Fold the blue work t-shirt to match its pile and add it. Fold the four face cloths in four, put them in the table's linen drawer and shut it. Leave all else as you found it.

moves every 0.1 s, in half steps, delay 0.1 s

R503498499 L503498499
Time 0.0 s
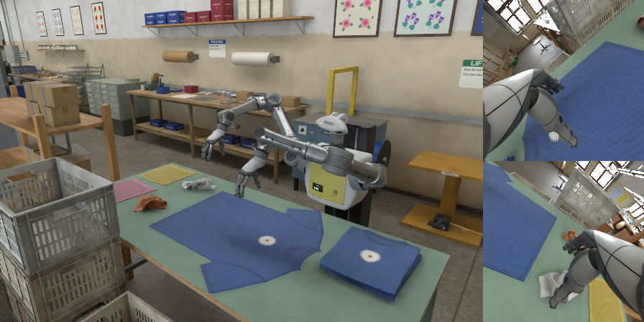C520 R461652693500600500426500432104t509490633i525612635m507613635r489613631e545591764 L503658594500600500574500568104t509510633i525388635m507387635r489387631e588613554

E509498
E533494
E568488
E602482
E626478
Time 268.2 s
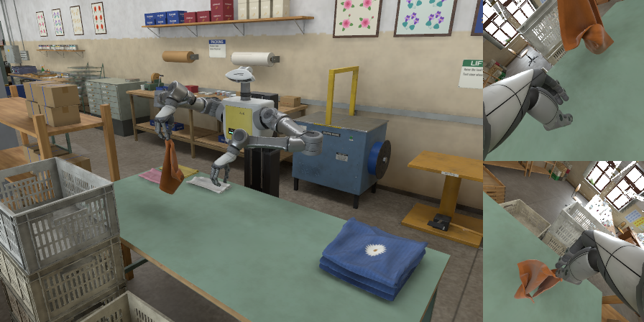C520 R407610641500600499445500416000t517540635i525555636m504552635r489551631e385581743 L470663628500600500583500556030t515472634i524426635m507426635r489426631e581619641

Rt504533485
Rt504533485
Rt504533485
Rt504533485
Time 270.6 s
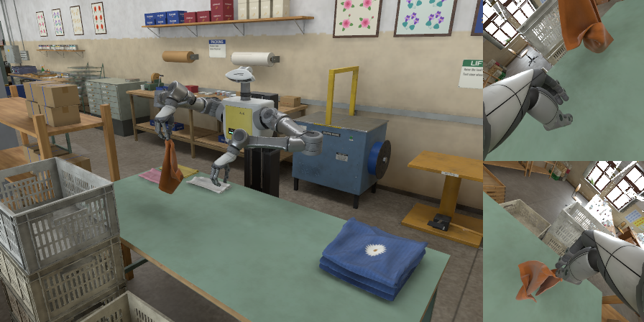C520 R407610641500600500445500416000t517540635i525555636m504552635r489551631e385581743 L470663628500600500583500556030t515472634i524426635m507426635r489426631e581619641

Rt504533485
Rt504533485
Rt504533485
Rt504533485
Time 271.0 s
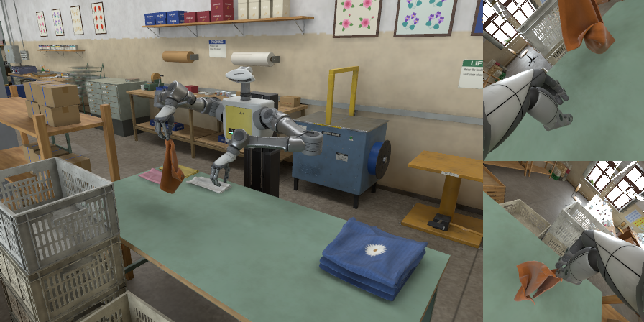C520 R407610641500600500445500416000t517540635i525555636m504552635r489551631e385581743 L470663628500600500583500556030t515472634i524426635m507426635r489426631e581619641

Rt504533485
Rt504533485
Rt504533485
Rt504533485
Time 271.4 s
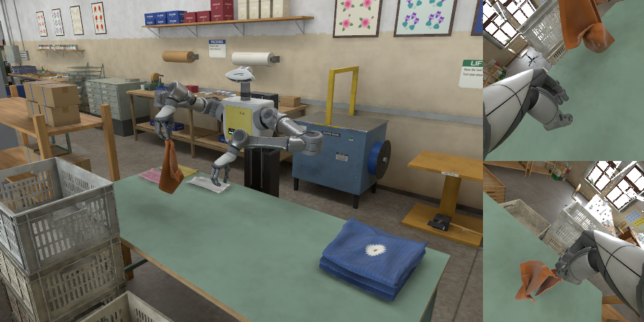C520 R407610641500600500445500416000t517540635i525555636m504552635r489551631e385581743 L470663628500600500583500556030t515472634i524426635m507426635r489426631e581619641

Rt504533485
Rt504533485
Rt504533485
Rt504533485
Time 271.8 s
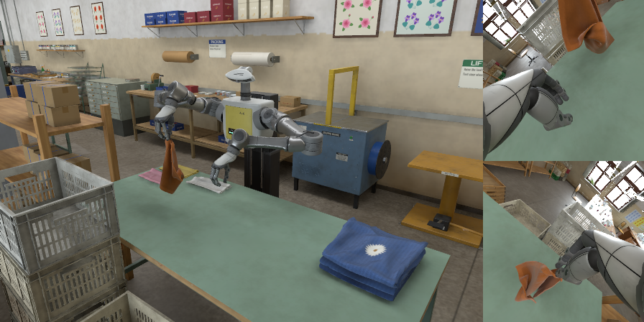C520 R407610641500600500445500416000t517540635i525555636m504552635r489551631e385581743 L470663628500600500583500556030t515472634i524426635m507426635r489426631e581619641

Rt504533485
Rt504533485
Rt504533485
Rt504533485
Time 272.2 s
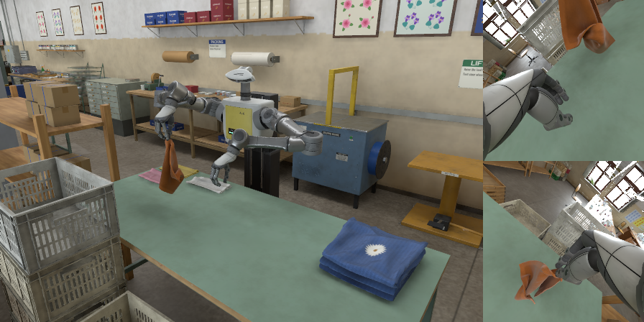C520 R407610641500600500445500416000t517540635i525555636m504552635r489551631e385581743 L470663628500600500583500556030t515472634i524426635m507426635r489426631e581619641

Rt504533485
Rt504533485
Rt504533485
Rt504533485
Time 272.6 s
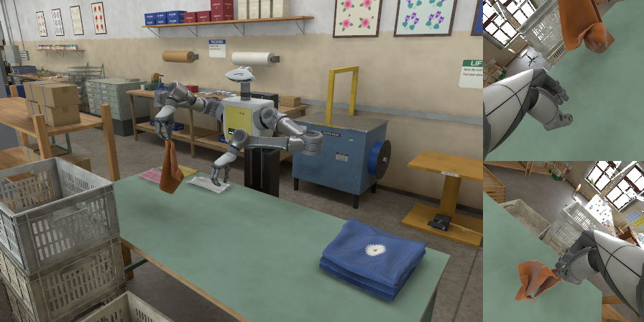C520 R407610641500600500445500416000t517540635i525555636m504552635r489551631e385581743 L470663628500600500583500556030t515472634i524426635m507426635r489426631e581619641

Rt504533485
Rt504533485
Rt504533485
Rt504533485
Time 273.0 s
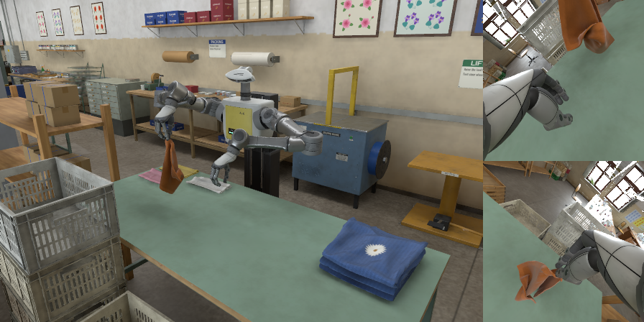C520 R407610641500600500445500416000t517540635i525555636m504552635r489551631e385581743 L470663628500600500583500556030t515472634i524426635m507426635r489426631e581619641

Rt504533485
Rt504533485
Rt504533485
Rt504533485 Lt500502500i500498500m500498500r500498500
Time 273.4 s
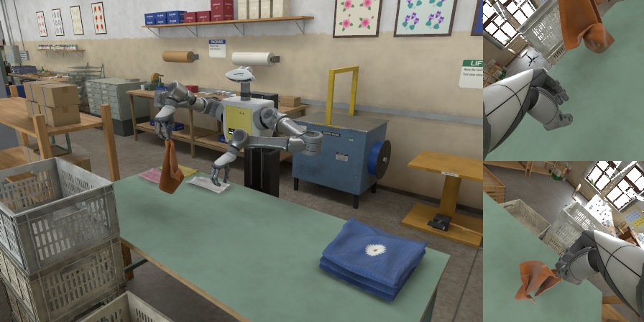C520 R407610641500600500445500416000t517540635i525555636m504552635r489551631e385581743 L470663628500600500583500556030t515472634i524426635m507426635r489426631e581619641

Rt504533485 L497494500503500500500t499503500i500497500m500497500r500497500
Rt504533485 L495492497506500500500
Rt504533485 L489486491510498502500
Rt504533485 L484482485515496505500
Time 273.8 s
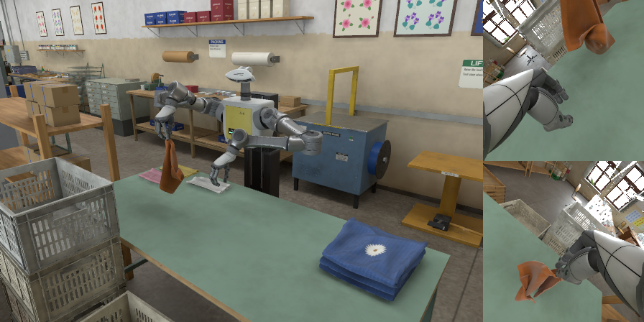C520 R407610641500600500445500416000t517540635i525555636m504552635r489551631e385581743 L470662628500600503583499556035t514475634i524424635m507423636r489423631e581619641

Rt504533485 L476476479521494509500
Rt504533485 L471474475524492509500
Rt504533485 L465470472528490510500
Rt504533485 L461470470530490511500
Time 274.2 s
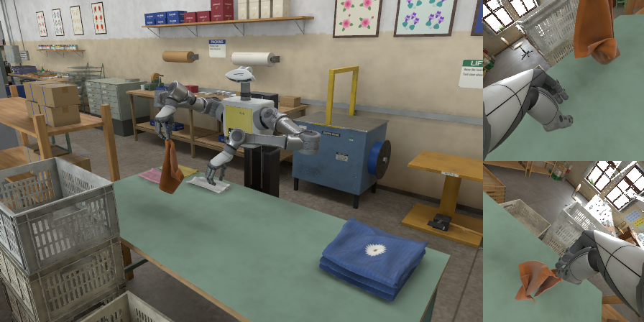C520 R407610641500600500445500416000t517540635i525555636m504552635r489551631e385581743 L464658623494598518580494559036t514475634i524423635m507423636r489423631e577618640

Rt504533485 L459472472532488512500
Rt504533485 L458474473530488511500
Rt504533485 L458476476529486512500
Rt504533485 L455478476529486512500
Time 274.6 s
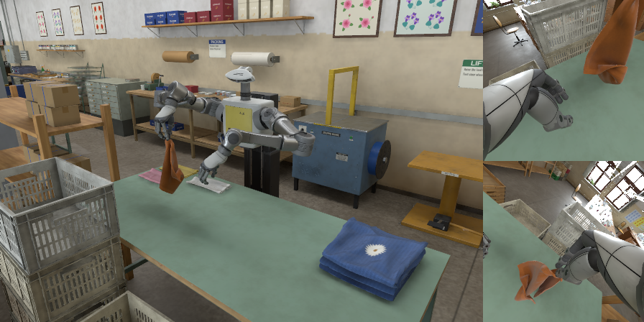C520 R407610641500600500445500416000t517540635i525555636m504552635r489551631e385581743 L455652618484591539576486563036t514475634i524423635m507423636r489423631e569619637

Rt504533485 L452480475529484512500
Rt504533485 L448482474530482513500
Rt504533485 L442484473530480513500
Rt504533485 L439486476530480513500
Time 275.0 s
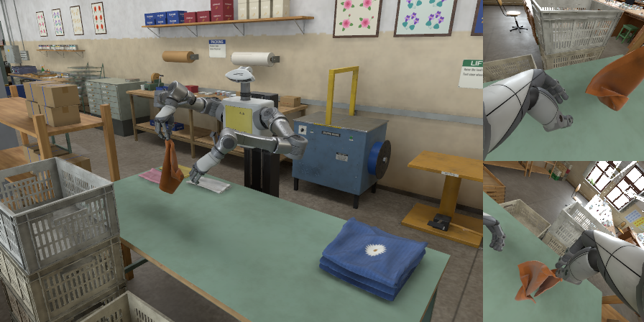C520 R407610641500600500445500416000t517540635i525555636m504552635r489551631e385581743 L445648613471578555570478568036t514475634i524423635m507423636r489423631e560621635

Rt504533485 L439486484529480512500
Rt504533485 L442490495526482512500
Rt504533485 L451496508522486510500
Rt504533485 L460502521516490510500
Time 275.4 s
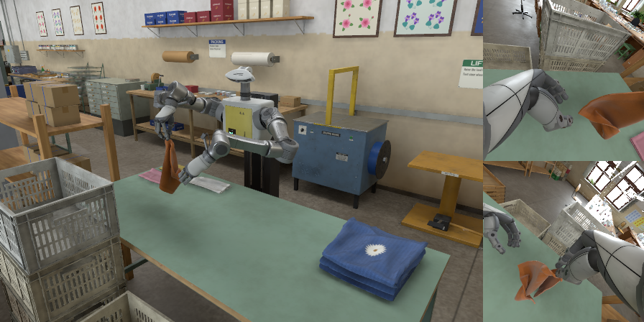C520 R407610641500600500445500416000t517540635i525555636m504552635r489551631e385581743 L432646610458563566564469571036t514475634i524423635m507423636r489423631e549625634

Rt504533485 L469512532512494508500e484520503
Rt504533485 L476522534508496506500e490520504
Rt504533485 L484522530505496503500
Rt504533485 L490514519
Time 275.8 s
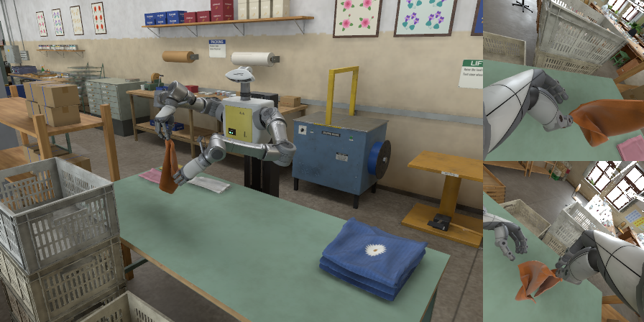C520 R407610641500600500445500416000t517540635i525555636m504552635r489551631e385581743 L425649615452555569562466570036t514475634i524423635m507423636r489423631e546629635

Rt504533485 L495502512
Rt504533485
Rt504533485 L501498504
Rt504533485
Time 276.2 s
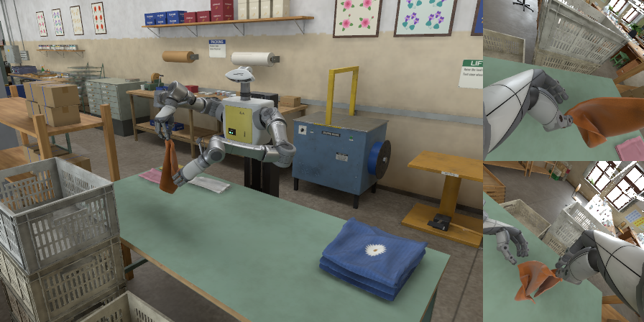C520 R407610641500600500445500416000t517540635i525555636m504552635r489551631e385581743 L424650617452554569562466571036t514475634i524423635m507423636r489423631e547630635

Rt504533485 L500500503
Rt504533485 L497502508
Rt504533485 L493506514
Rt504533485 L490512519
Rt504533485 L486516523
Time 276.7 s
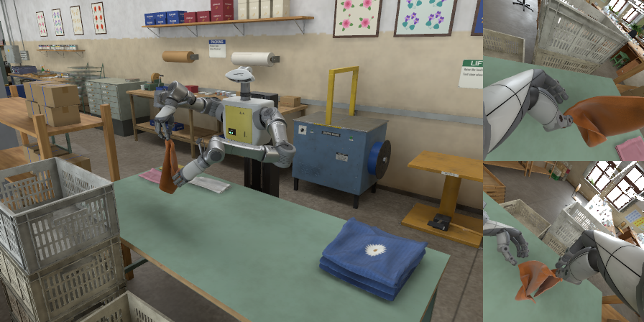C520 R407610641500600500445500416000t517540635i525555636m504552635r489551631e385581743 L424651618452554569562466571036t514475634i524423635m507423636r489423631e546631636

Rt504533485 L483520526
Rt504533485 L485518526
Rt504533485 L489514520
Rt504533485 L492508515
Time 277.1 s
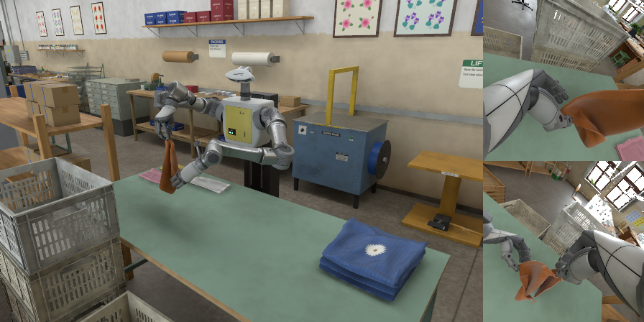C520 R407610641500600500445500416000t517540635i525555636m504552635r489551631e385581743 L421655622452554569562466571036t514475634i524423635m507423636r489423631e545634636

Rt504533485
Rt504533485 L498500507
Rt504533485
Rt504533485
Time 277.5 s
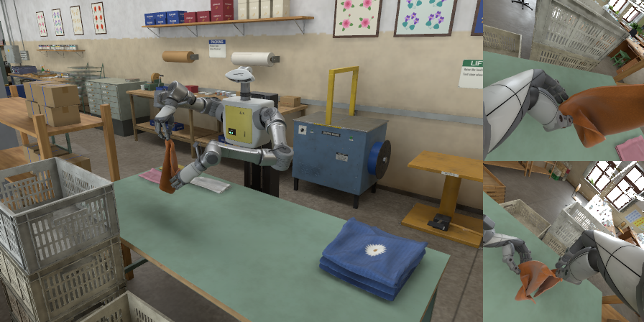C520 R407610641500600500445500416000t517540635i525555636m504552635r489551631e385581743 L420656624452554569562466571036t514475634i524423635m507423636r489423631e544635637

Rt504533485
Rt504533485
Rt504533485
Rt504533485 L498496504
Rt504533485
Rt504533485
Rt504533485
Rt504533485 Lm500501500
Rt504533485 Lt501496500i500504500m500504500r500504500
Rt504533485 Lt501495500i500505500m500505500r500505500
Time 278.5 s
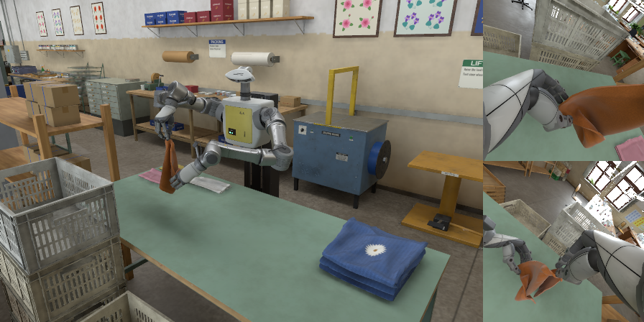C520 R407610641500600500445500416000t517540635i525555636m504552635r489551631e385581743 L419656624452554569562466571036t514475634i524423635m507423636r489423631e544635637

Rt504533485 Li500505500m500505500r500505500
Rt504533485 Lt501497500i500505500m500506500r500505500
Rt504533485 Lt500497500i500505500m500506500r500505500
Rt504533485 Lt500497501i500505500m500506500r500505500
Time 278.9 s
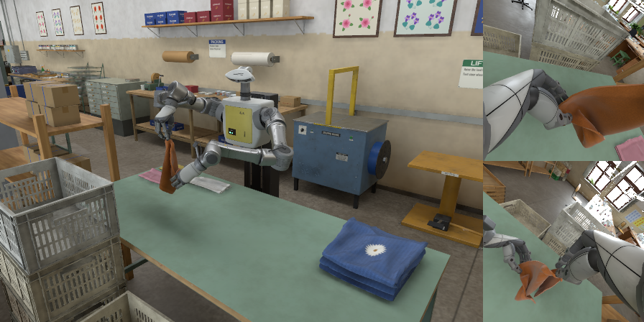C520 R407610641500600500445500416000t517540635i525555636m504552635r489551631e385581743 L419656624452554569562466571024t515470634i524430636m507430636r489429631e544635637

Rt504533485 Lt500497501i500505500m500506500r500505500
Rt504533485 Lt501496500i500505500m500506500r500505500
Rt504533485 Lt501494500i500506500m500506500r500505500
Rt504533485 Lt501494500i500506500m500506500r500505500
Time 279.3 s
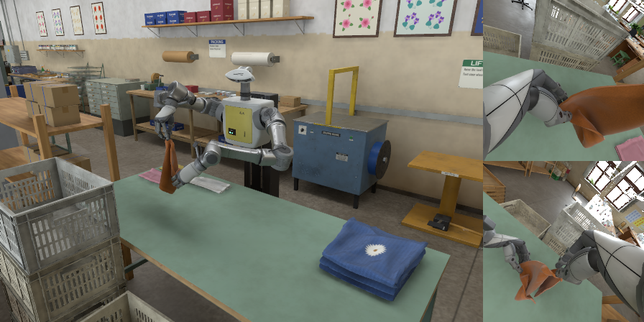C520 R407610641500600500445500416000t517540635i525555636m504552635r489551631e385581743 L419656624452554569562466571013t516466635i524436636m507438636r489436631e544635637

Rt504533485 Lt501495500i500506500m500506500r500505500
Rt504533485 Lt501494500i500506500m500506500r500505500
Rt504533485 Lt501494499i500506499m500506499r500506500
Rt504533485 Lt501493499i500507498r500506500
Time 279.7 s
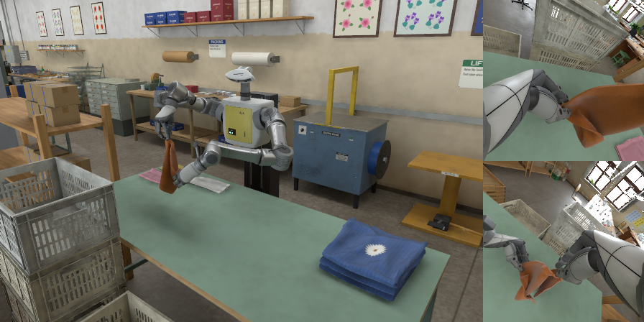C520 R407610641500600500445500416000t517540635i525555636m504552635r489551631e385581743 L419656624452554569562466571001t517461635i525443636m507445636r489442632e544635637

Rt504533485 Lt501490497i499506498r500505500
Rt504533485 Lt503478492i497512496m499508496
Rt504533485 Lt504467486i495518493m499511494
Rt504533485 Lt505465484i495519491m499512493
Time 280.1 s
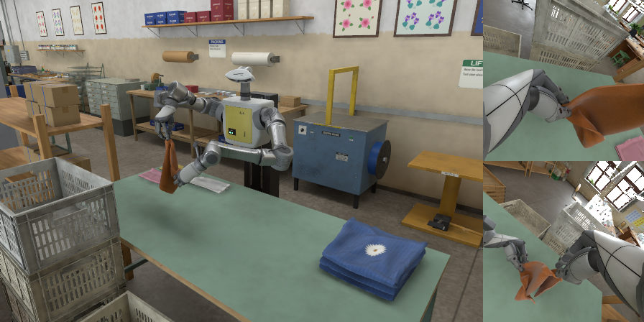C520 R407610641500600500445500416000t517540635i525555636m504552635r489551631e385581743 L419656624452554569562466571000t517461635i526445636m507445637r489448632e544635637

Rt504533485 Lt505465484i495519492
Rt504533485 Lt505464484
Rt504533485 Lt505464484
Rt504533485 Lt505464484
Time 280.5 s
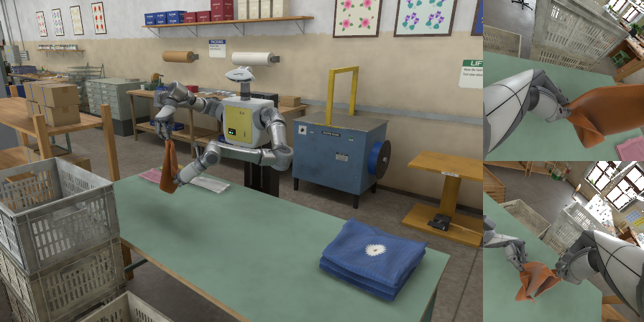C520 R407610641500600500445500416000t517540635i525555636m504552635r489551631e385581743 L419656624452554569562466571000t517461635i525446635m509447636r489449632e544635637

Rt504533485 Lt505464484
Rt504533485 Lt505464484
R498498504t504533485 L503496503t505464484
R495498507500502500500t504533485 L503492503497502500500t505464484i495519491
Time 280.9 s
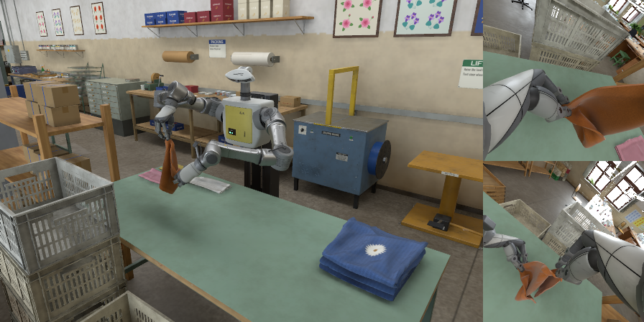C520 R407610641500600500445500416000t517540635i525555636m504552635r489551631e385581743 L419656624452554569562466571000t517460635i525446636m509446636r489449632e544635637

R492498512t504533485 L504488502492504497500t505464484
R488498516500502500500t504533485 L508482501486504493500t505465484m496512494
R482498521500504500500t504533485 L511474501481506490500t504465484
R477498528t504533485 L514468501477508488500t504465484
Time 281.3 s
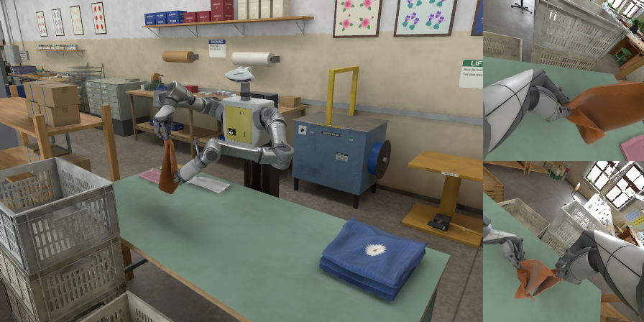C520 R405610642500600500444500417000t517540635i525555636m504552635r489551631e384581744 L421654624455560566562468571000t517459635i526446636m506446636r489449632e544633636

R472500532500504500500t504533485 L515462502473508487500t504465484
R472502535502506499500t504533485e481500524 L517462507471508485500t504465484
R472504535502506499500t504533485 L514460509470508487500t504466484
R478506535500506500500t504533485 L512460514468508485500t504466484
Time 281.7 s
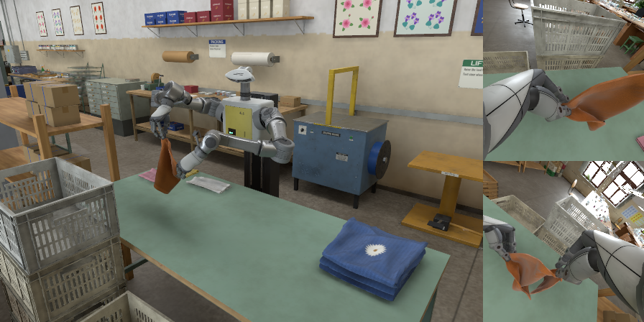C520 R400611648500600500441500419000t517540635i525555636m504552635r489551631e380581749 L424648623465576555564476573000t517458635i526446636m504448636r489449632e545625634

R479514537t504533485 L513462515470508484500t504466484
R479520540501506502500t504533485 L513462518470506484500t504466484
R482526540t504533485 L513464521470506484500t504466484
R484526540500506500500t504533485 L513462524470504484500t504466484
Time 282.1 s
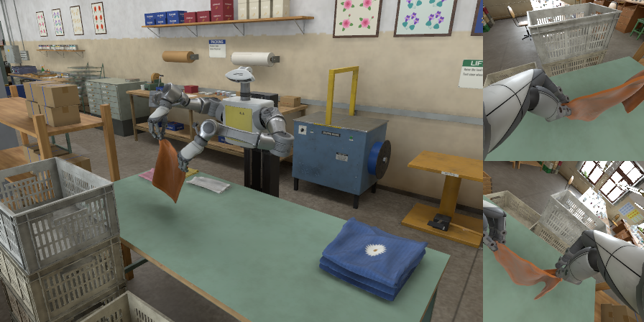C520 R395614655500600500438500422000t517540635i525555636m504552635r489551631e375583755 L428641625476589539565486574000t517458635i526446636m504448636r489449631e544617633

R487528540t504533485 L512462526471504482500t504466484
R489528539502504499500t504533485 L509462529470504481500t504466484
R493530538502504499500t504533485 L508462533470504481500t504466484
R496530538500504500500t504533485 L505464536471502482500t504466484
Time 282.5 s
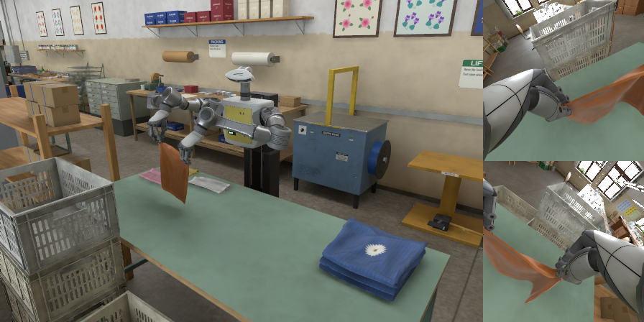C520 R393620663500600500436500423000t517540635i525555636m504552635r489551631e370587761 L430634629488597519566493575000t517458635i526446636m504448636r489449631e541609633

R498528534t504533485 L503468534477500486500t504466484e467464502
R499524530500502500500t504533485 L501474531481500487500t504466484e470470502
R501518520t504533485 L503480524486502491500t504466484e476480503
R502512514t504533485 L503488516490502495500t504466484e481490503
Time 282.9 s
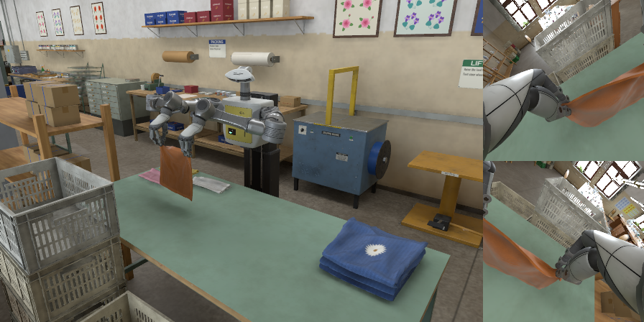C520 R392626669500600500434500425000t517540635i525555636m504552635r489551631e367590767 L431629635498600503566499575000t517458635i526446636m504448636r489449631e535601633

Rt504533485 L502492509495500497500t504466484e490494501
R501500504t504533485 L501496504t504466484
Rt504533485 Lt504466484
Rt504533485 Lt504466484
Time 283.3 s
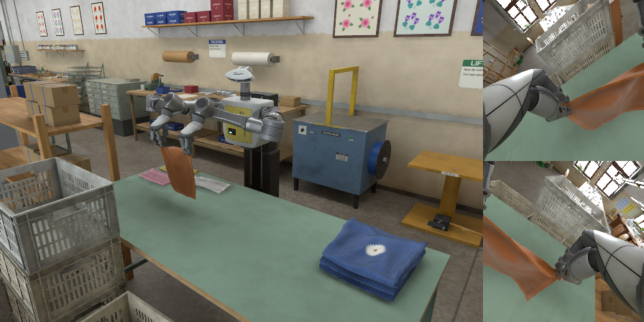C520 R392627670500600500434500425000t517540635i525555636m504552635r489551631e366591768 L432627636500600500566500575000t517458635i526446636m504448636r489449631e533600633

Rt504533485 Lt504466484
Rt504533485 Lt504466484
Rt504533485 Lt504466484
Rt504533485 Lt504466484
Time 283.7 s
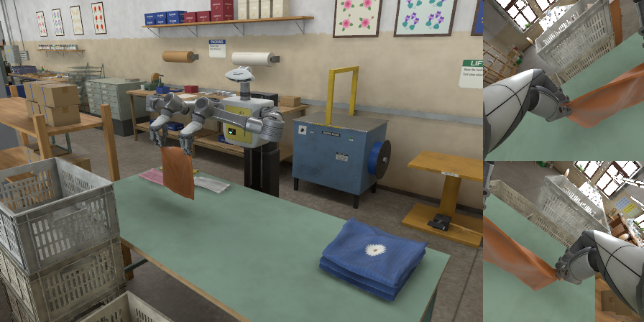C520 R392627670500600500434500425000t517540635i525555636m504552635r489551631e366591768 L432627636500600500566500575000t517458635i526446636m504448636r489449631e533600633

Rt504533485 Lt504466484
Rt504533485 Lt504466484
Rt504533485 Lt504466484
R504498502t504533485 Lt504466484
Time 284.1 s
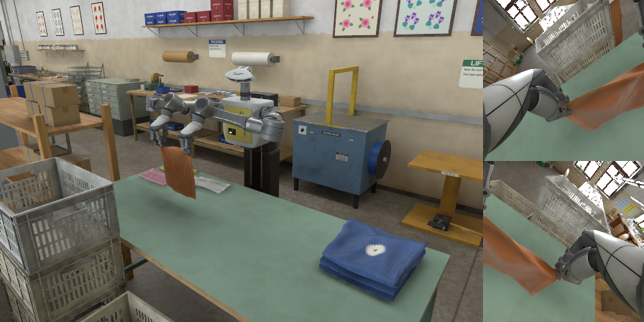C520 R392627670500600500434500425000t517540635i525555636m504552635r489551631e366591768 L432627636500600500566500575000t517458635i526446636m504448636r489449631e533600633

Rt504533485 L503498500t504466484
Rt504533485 Lt504466484
Rt504533485 Lt504466484
Rt504533485 L501498504t504466484
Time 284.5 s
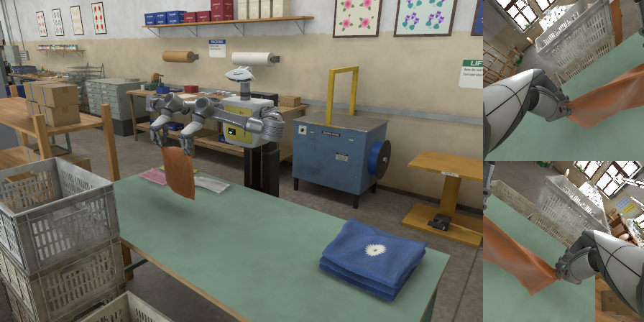C520 R393627670500600500434500425000t517540635i525555636m504552635r489551631e366591768 L432627636500600500566500575000t517458635i526446636m504448636r489449631e533600633

Rt504533485 Lt504466484
Rt504533485 Lt504466484
Rt504533485 Lt504466484
Rt504533485 Lt504466484
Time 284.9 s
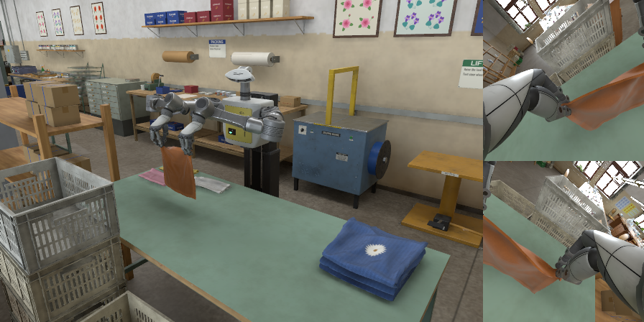C520 R393627670500600500434500425000t517540635i525555636m504552635r489551631e366591768 L432627636500600500566500575000t517458635i526446636m504448636r489449631e533600633

Rt504533485 Lt504466484
Rt504533485 Lt504466484
Rt504533485 Lt504466484
Rt504533485 Lt504466484
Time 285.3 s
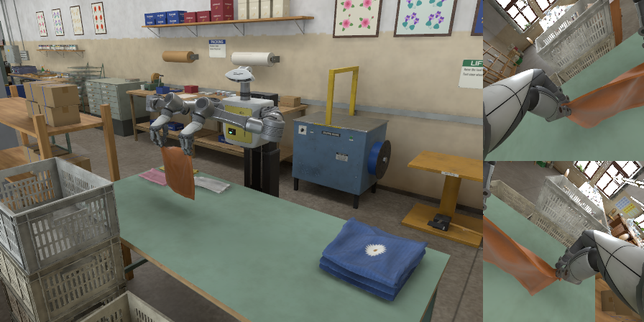C520 R393627670500600500434500425000t517540635i525555636m504552635r489551631e366591768 L432628636500600500566500575000t517458635i526446636m504448636r489449631e533600633

Rt504533485 Lt504466484
Rt504533485 Lt504466484
Rt504533485 Lt504466484
Rt504533485 Lt504466484
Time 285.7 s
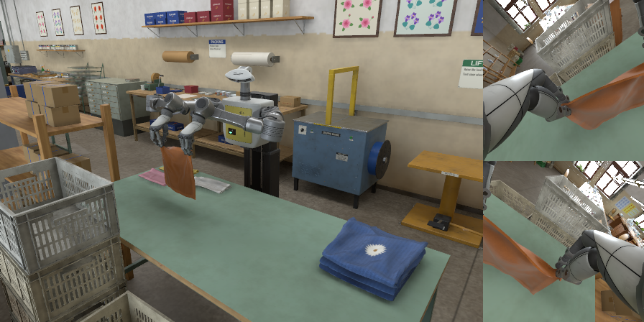C520 R393627670500600500434500425000t517540635i525555636m504552635r489551631e366591768 L432627636500600500566500575000t517458635i526446636m504448636r489449631e533600633

Rt504533485 Lt504466484
Rt504533485 Lt504466484
Rt504533485 Lt504466484
Rt504533485 Lt504466484
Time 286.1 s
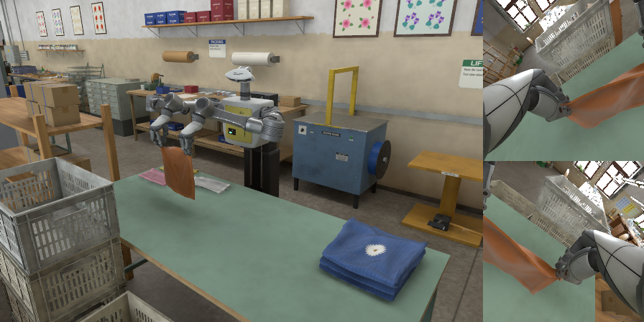C520 R393627670500600500434500425000t517540635i525555636m504552635r489551631e366591768 L432627636500600500566500575000t517458635i526446636m504448636r489449631e533600633

Rt504533485 Lt504466484
Rt504533485 Lt504466484 B499500500
Rt504533485 Lt504466484 B490497500
Rt504533485 Lt504466484 B476493500
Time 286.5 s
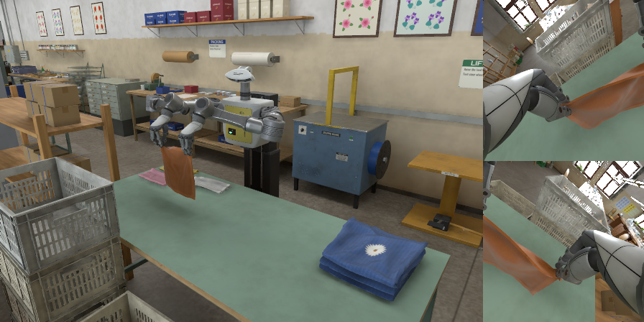C520 R393627670500600500434500425000t517540635i525555636m504552635r489551631e367591768 L432628636500600500566500575000t517458635i526446636m504448636r489449631e533600633

Rt504533485 Lt504466484 B461488500
Rt504532485 Lt504466484 B450486500
Rt504532485 Lt504466484 B445484500
Rt504533485 Lt504466484 B446484500
